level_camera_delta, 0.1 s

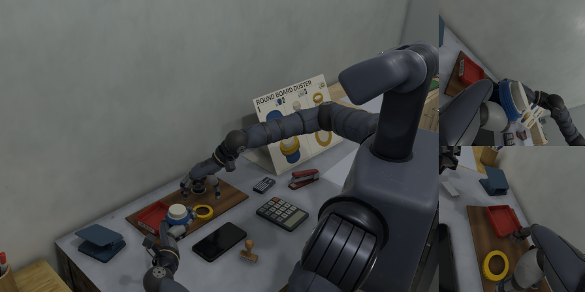R -48 837 1119, -1 100 -1, -100 -1 3, 85, tips 15 -3 124, 24 97 125, 6 97 125, -10 40 66, -22 39 60. L -65 757 933, 72 -21 66, 64 -16 -75, 0, tips 16 -45 121, 23 -57 123, 5 -43 118, -10 -44 56, -22 -42 51. Camera 1678, 1 50 86, 100 -1 0

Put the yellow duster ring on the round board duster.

R500505501502498499501t500500500i500501500m501500500r500500500l500500500 L500500500500500500500t498489496i499506498m500506495r500501500l500500500
